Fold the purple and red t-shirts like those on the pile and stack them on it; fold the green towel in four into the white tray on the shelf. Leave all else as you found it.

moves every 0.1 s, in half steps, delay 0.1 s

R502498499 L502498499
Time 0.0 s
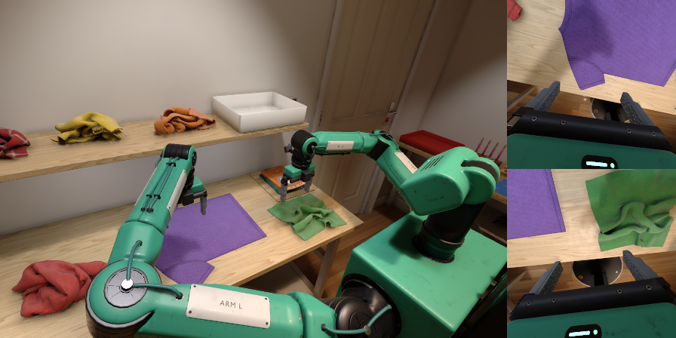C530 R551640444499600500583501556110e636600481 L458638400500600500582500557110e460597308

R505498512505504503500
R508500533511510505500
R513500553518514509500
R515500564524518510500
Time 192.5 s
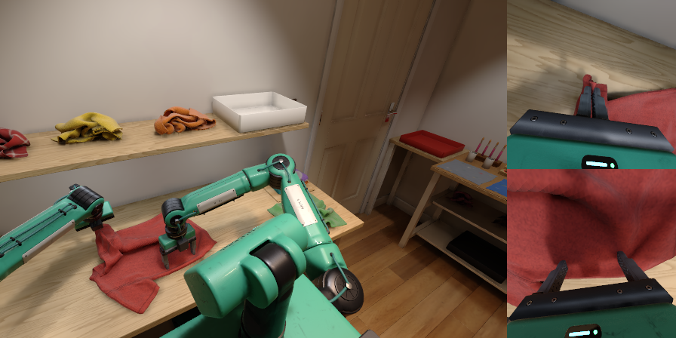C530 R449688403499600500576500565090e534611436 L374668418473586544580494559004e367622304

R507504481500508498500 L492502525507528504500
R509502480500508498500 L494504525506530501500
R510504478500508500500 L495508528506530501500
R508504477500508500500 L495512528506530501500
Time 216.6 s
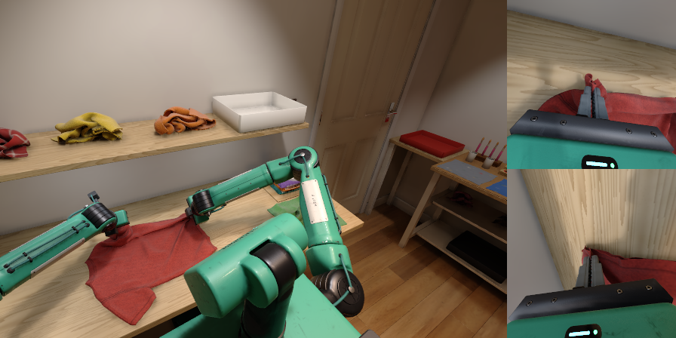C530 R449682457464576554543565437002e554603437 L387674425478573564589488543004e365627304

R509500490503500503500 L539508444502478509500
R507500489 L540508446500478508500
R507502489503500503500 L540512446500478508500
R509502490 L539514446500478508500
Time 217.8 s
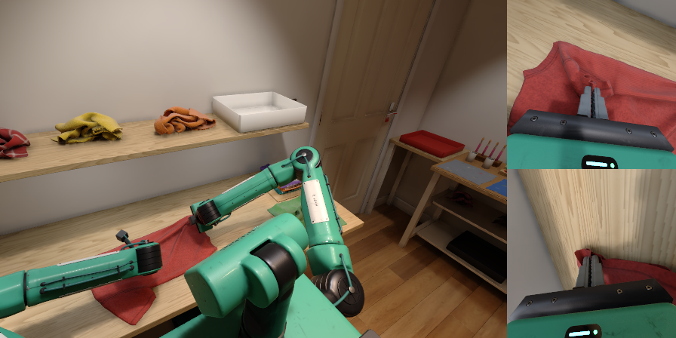C530 R452685452461572557541569441002e555603437 L408684396443567548564500577004e369626313

L500500498498500500500
hold
hold
hold
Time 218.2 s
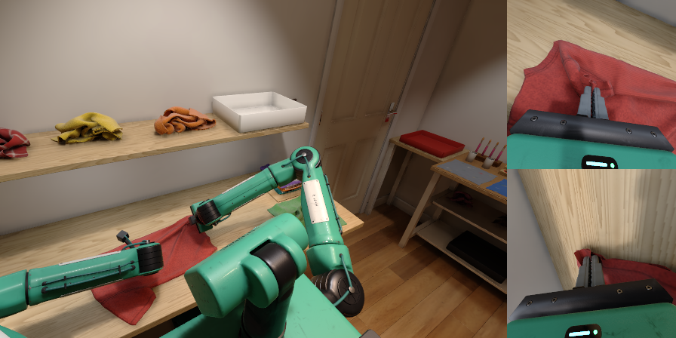C530 R452685452461572557541569440002e555603437 L408684395443567547564500577004e369626314

R500498500 L491480512499506496500
R500496500 L481462526498514491500
R500494502 L469452540499520487500e487484453
R497492503 L465452549500524485500e489488456
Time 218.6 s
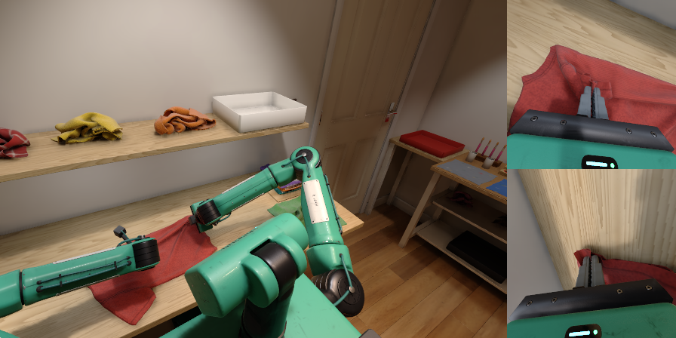C530 R452685452461572557541569440002e555603437 L406680398447569549567499574004e368625310

R497494505498500500500 L459452556499526487500e491492463
R497494505 L456458559499528489500
R497494505497500497500 L457466563499528489500
R496494507 L457474565500528492500
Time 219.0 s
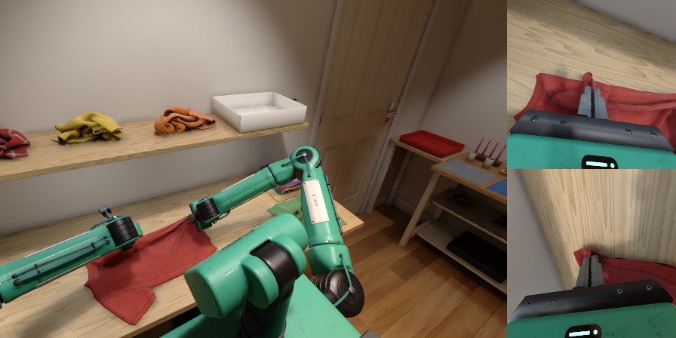C530 R451684453461573556541569440002e555603437 L397672410463574556579493561004e366623302

R496494507499500498500 L457486565500528494500e500508508
R496496507498500500500 L454496567500526494500
R497494505498500500500 L456504569500522494500
R497496505498500500500 L456510567499520496500
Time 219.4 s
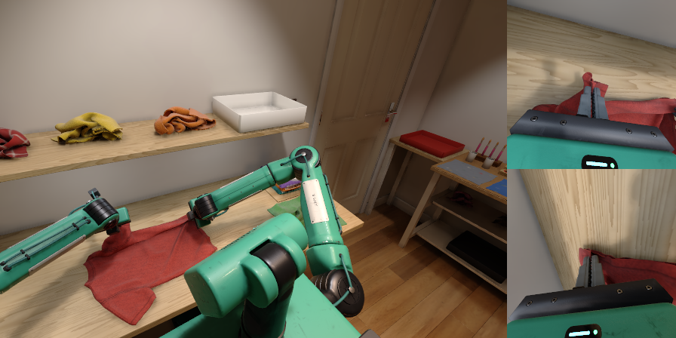C530 R450683455462574555542567439002e555602437 L388668423479577561589489544004e366625304

R497496505 L462516559499518498500
R497496503 L472516545500514498500e507518529
L495516511502504499500
R502496499500500500500 L514512477506494501500
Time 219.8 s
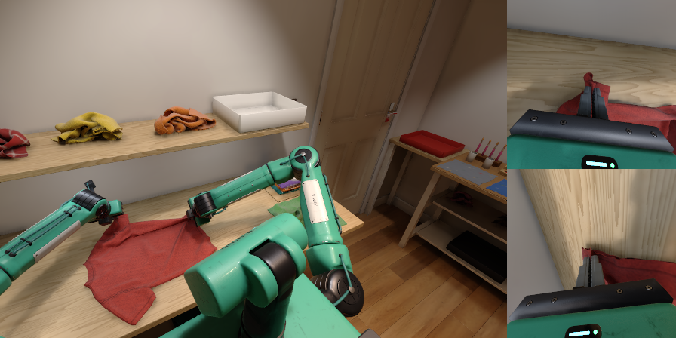C530 R449683456463575554542566438002e554603437 L379672436490578562594487532004e367629311

R505498495 L528510454507486506500
L535508445506480508500
R503500495502500500500 L537506443506478508500
R506502493 L539504444506476508500e496492483
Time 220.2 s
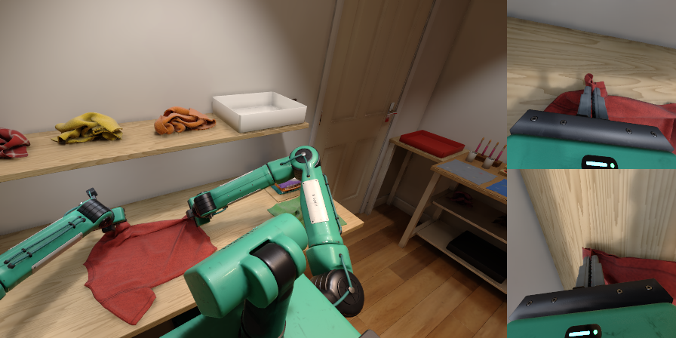C530 R450682455463575554542566438002e554602437 L384674429482575564591488540004e366629305

R506502491501500502500 L537506443504474509500
R506500493501500502500 L537510443503474511500
R506502493 L537514443501474511500
R506502491504500501500 L537518443501472511500
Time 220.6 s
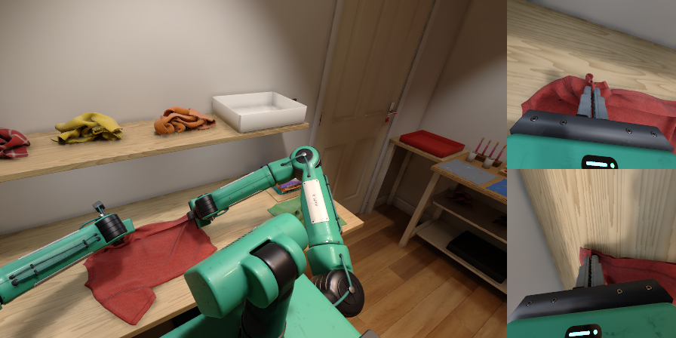C530 R451683454462574555542567439002e555603437 L391676417466570562583492555004e365628303

R509504490 L537522445499472510500e509500531
R509504488503500503500 L534526447498474508500e513498536
R509504490 L530526454496476507500e513500538
R506506491 L524522463494478507500e511506538
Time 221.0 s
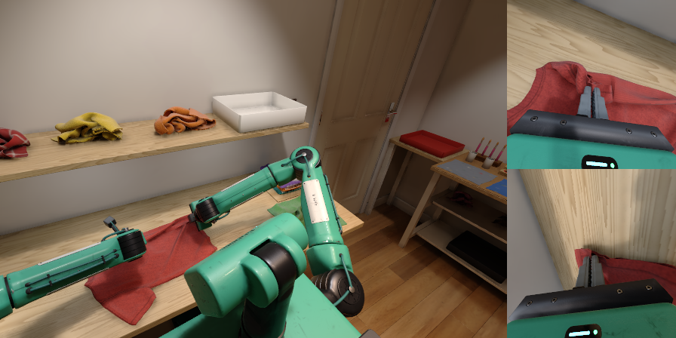C530 R452684452461573557541569440002e555603437 L399681406450567554571496570004e366628307

R503502495 L514514479e508502525
hold
hold
hold
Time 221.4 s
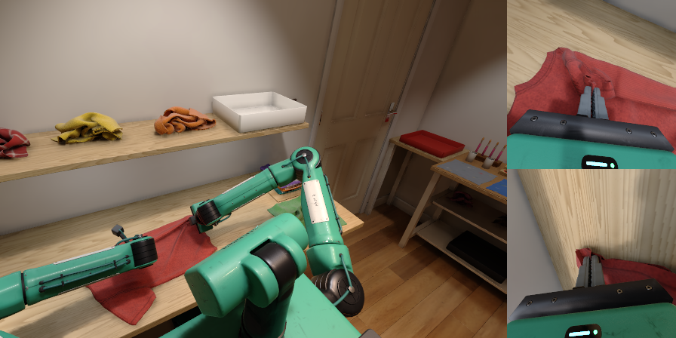C530 R452685451461572557541569440002e555604437 L402684401443567548564500577004e368628312

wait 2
R505498495 L502498499
R506498491 L503500497
R507498489
R507500489 L503500497
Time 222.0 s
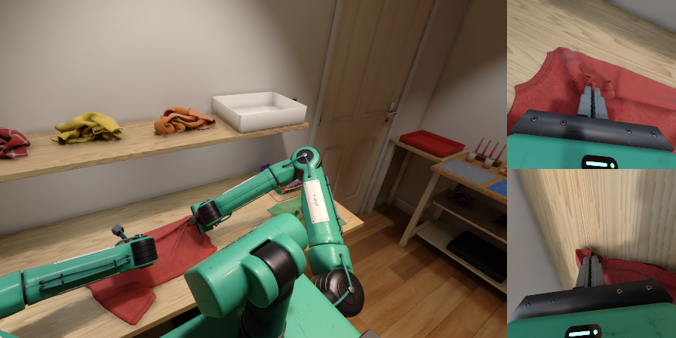C530 R453685451461572557541569440002e556603437 L402684401443567548564500577004e368628312

R509500490 L503500497
R508498492502500500512 L503500497500498500518
R506498493 L503498497
R503498495500500500500 L503498497500500500500
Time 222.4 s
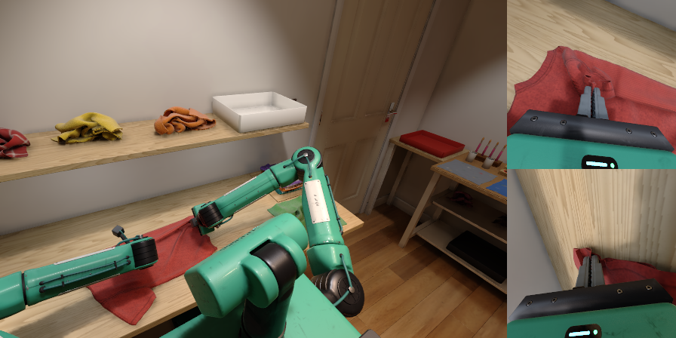C530 R454685449461572558541570441014e557603437 L402684400443567547564500577021e368628312

hold
R501500494 L503498497500500500503
R510498484e499494498 L514494487
R520496472500500500504e503490495 L527490476
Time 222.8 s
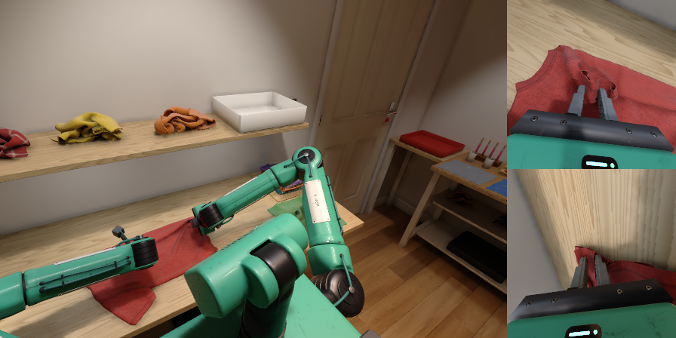C530 R455685448461572557541570441014e557603437 L403684400443567547564500577025e368628312

R526488461497500497500e510486494 L536484466497506497500
R530482456493500496504e515484491 L539478460493510494504
R527472457491500494500 L535468459492512490500
R524468461491500494500 L532464463490514489500
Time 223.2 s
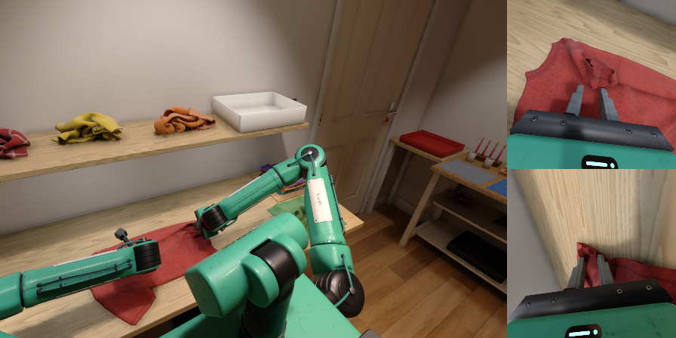C530 R459683441462574556542568439022e559600436 L409681394446569548566500575029e368626311

R518466470491500494500 L526464470490514489500
R514472477493500494500 L520466478492512492500
R507482489 L511478488
R503492497498500500503
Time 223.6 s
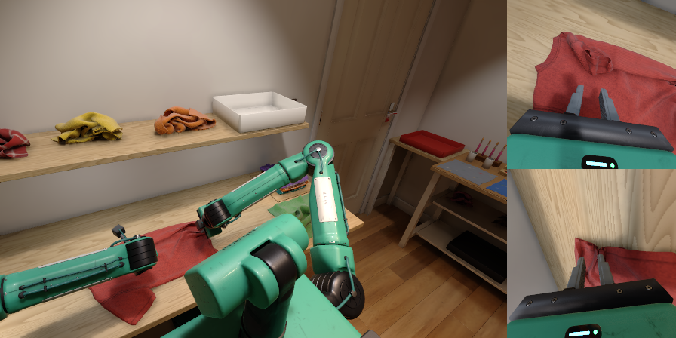C530 R464677435465578551544562436022e563595433 L415674388456576548573500568029e367623305

R500498500 L502498500498500500500
hold
L500498498
hold
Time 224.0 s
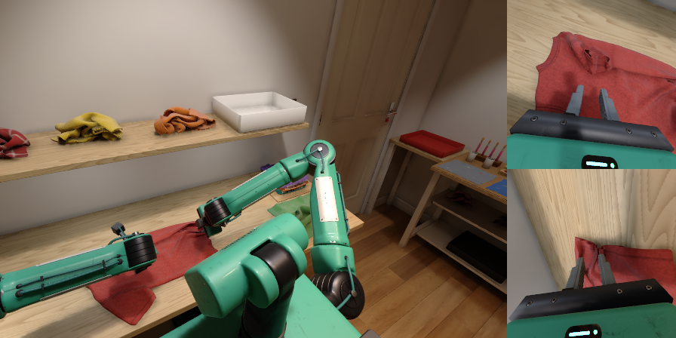C530 R464676434465579551545561435025e564595433 L415673387457577547574500567029e367622304

hold
hold
R500496502497502497500 L498494501497510497503
R499494506491502494503 L495488505491520494506e495496472
R496492507488500491500 L488484507485526492500
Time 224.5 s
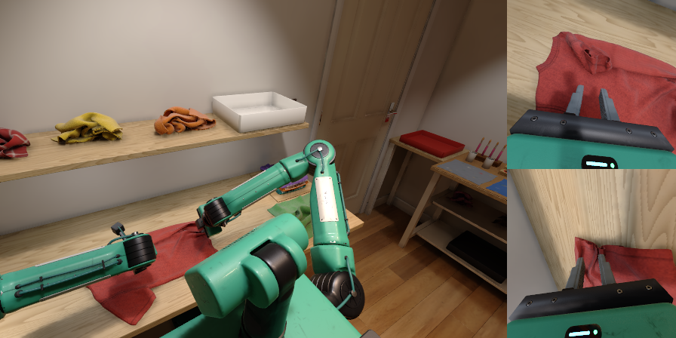C530 R464676434466580550545561434025e563595433 L415673387459578548576500565032e366623303

R496490509486500490500 L490482508482528489503
R495492511484502490500e492498500 L489482510482530489500
R493492511484502490504e490500499 L489484510482532489503
R493492511486500490500e489504501 L487488509482532489500
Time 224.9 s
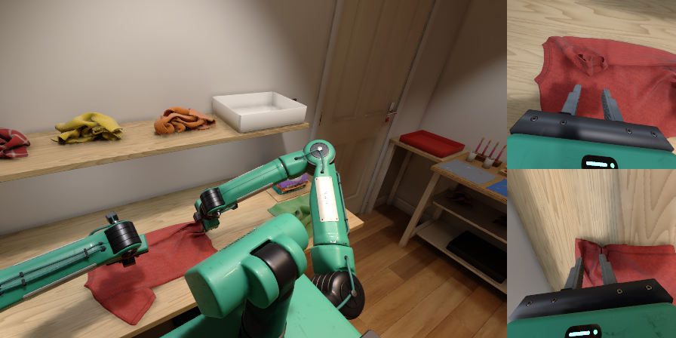C530 R462674437472586542548550428028e563594433 L412670389474586545587501549038e365622296

R496494509486500490500e488510505 L489490510485532488503
R496496509484502490500e486510507 L491492510485532488500
R496498509484502490500e484512506 L491496510484532490500
R495500511486502490500e484514506 L489498512485534494500
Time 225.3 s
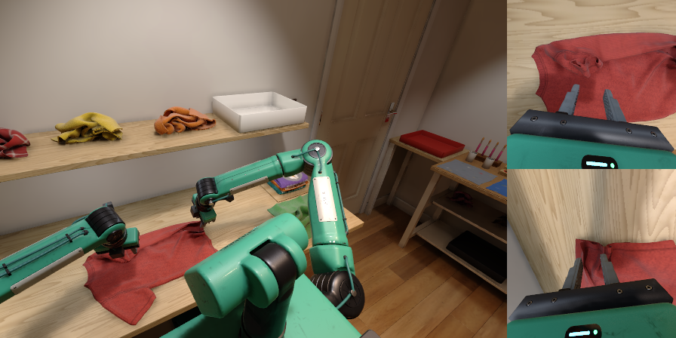C530 R461673439479592532551538423032e561595434 L410668391491592538596498527044e364623294

R495500511487502493503e482514506 L489500512486534498500
R493500513487502493500 L488500514487536503500
R493500513485502492500 L488500514487536503503
R495502513485502492500 L488502514487536503500
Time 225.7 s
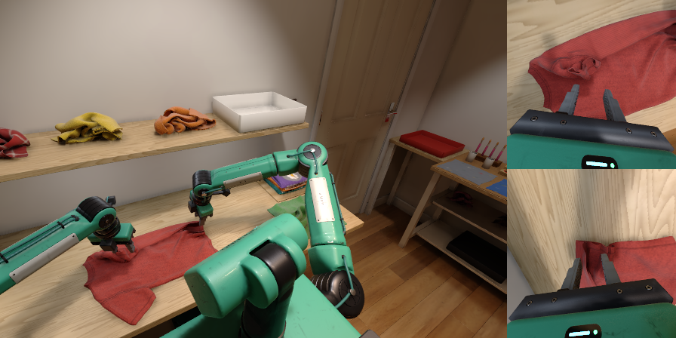C530 R459674441486596523552527419035e558598435 L407669394501596528600498503044e364625297

R493500513487502493500 L486504513487534501500
R493502513488502491500 L488506514487534501500e508500533
R493502511488504491503 L486506513487534501500
R496504509485504492500 L488506514487536503500
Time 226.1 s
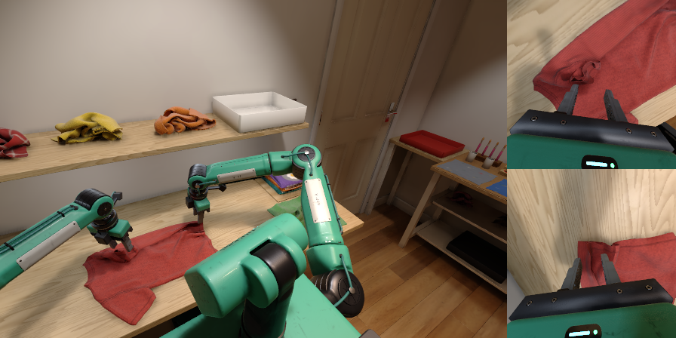C530 R458674444492599513552515416035e553601436 L404670397507598518597497477047e365625302

R498502508485502492500 L489508512487536503500
R499502506485502492500 L491508510487536503500
R497506503487502493500 L490512506487534501500
R500518502486502490500 L492522506487536501500
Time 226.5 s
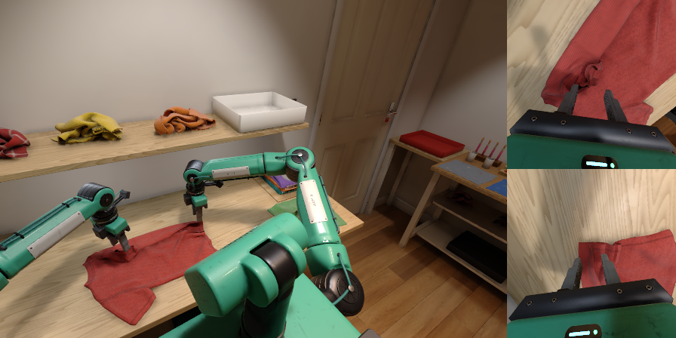C530 R457675446498600502551503414036e549604437 L401672400509599506588495453047e367626309

R502530499484502490500 L493534504489536501500e509512529
R502538499484502492500 L495544503491532502500
R502538499487502493500 L498542501493524502500
R500524498 L500528500496514501500
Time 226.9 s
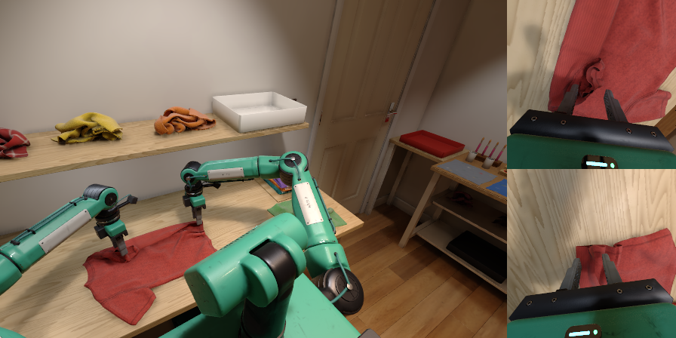C530 R456681447505599491550490414038e545610438 L399678401508600495574491433047e369629315

hold
R502496499500502500500
hold
R502498499500500500500
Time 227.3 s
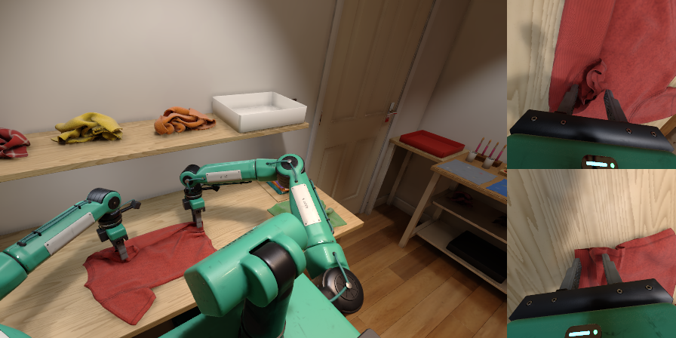C530 R456684446507599488549486414038e543612439 L399682401508599493569489429047e369630316

hold
R500500498500500500487 L502498499500500502483
L502500499
R502500499500500500484 L502500500500500500467
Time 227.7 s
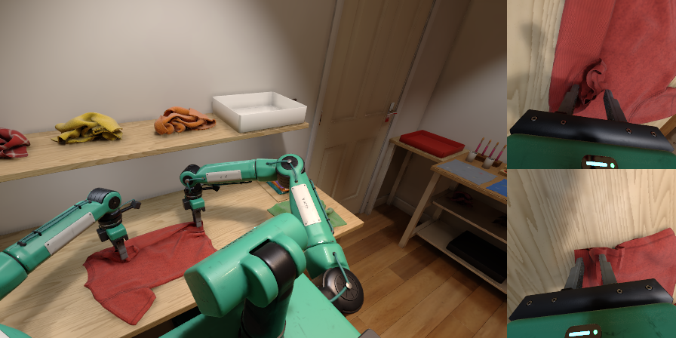C530 R456685446507599488548486414025e543612439 L399682401507599492570490429034e369630316

hold
hold
hold
hold
hold
L500498498
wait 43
R500498500500500500494 L502498499500500500494
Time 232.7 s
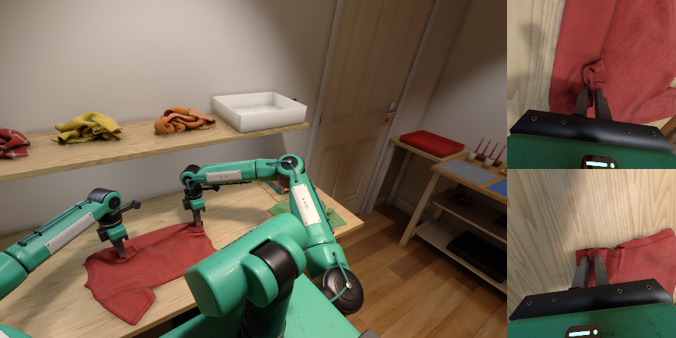C530 R456685446507599488548486414011e543612439 L399682401507599492570489429012e369631316

R500498500500500500494 L502498499500500500494
hold
R502498499
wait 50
R500488502507498504500 L502492499507500506500
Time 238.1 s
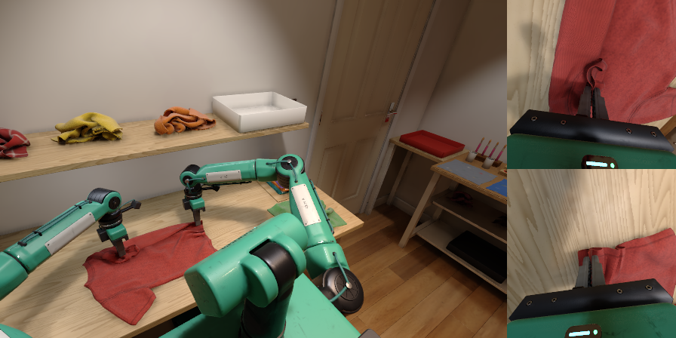C530 R456685447507599488548486414003e543612439 L399682401508599492570489429005e369631316

R494478507514496510500e506478493 L503486497513500514500
R491470512520496511500 L505484495520500519500
R487472517520496511500 L506486493522500520500
R484482523518496511500 L506492493522500520500
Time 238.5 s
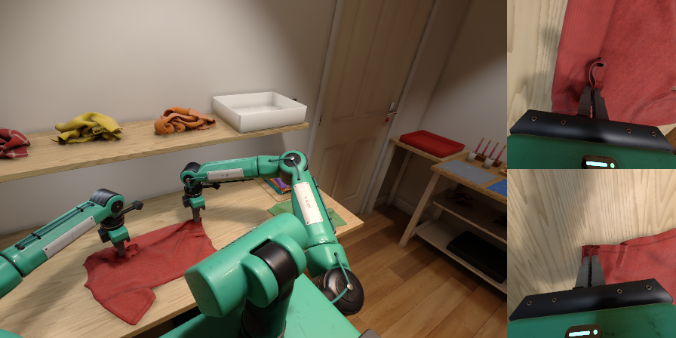C530 R455680449501600498551498414003e545608438 L400680401497600503570504429005e369629314

R481490526514496510500 L506496493521498522500
R478494529513496507500 L508500492521496522500e496488483
R475494533511496507500 L508500492521496522500
R474496537511496507500 L509500490521498522500
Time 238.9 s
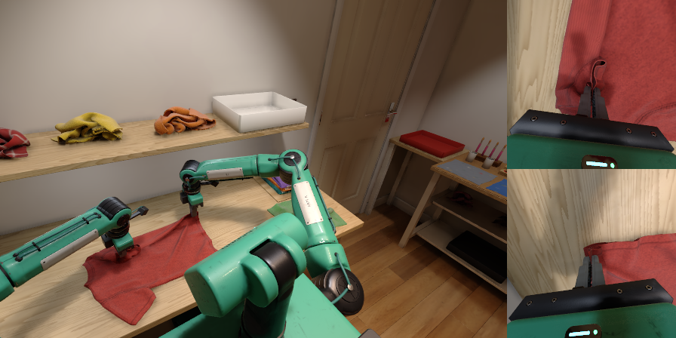C530 R450678455495600508553509416003e544606437 L401680399482597518569526432004e367626309

R474498537509496506500 L511502490521498522500
R475502535507498504500 L509504490521496522500
R477504533503498503500 L508504492521496522500
R479510532 L506506491521496524500
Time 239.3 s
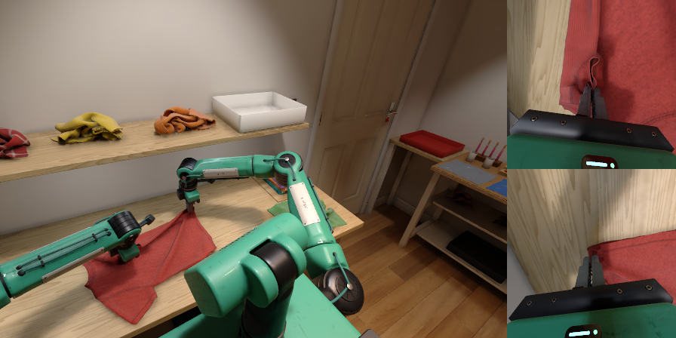C530 R445679462492599513554516418003e540608437 L403681398466589532564547439004e367625306

R479514532501498502500 L508508492521496524500
R480516528 L508508492520498519500
R486514523504498501500 L508508494514498516500e503502511
R493508513 L505504495508498508500
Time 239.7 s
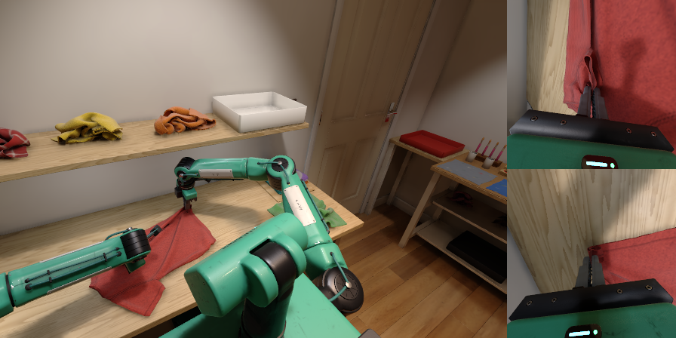C530 R440682469491599513555516418003e535613437 L404682396453577543557564449004e367626307

hold
hold
hold
R506490493507500506500
